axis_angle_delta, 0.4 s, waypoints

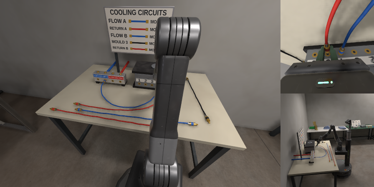R 607 54 58, 49 7 -87, -14 99 0, 17. Base. Camera -88 27 571, 73 24 -64, 32 -95 0

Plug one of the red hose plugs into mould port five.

position: 1.7 0.2 0.0; rotation: -0.39 -0.50 0.77 0.1; gripper: 0.0
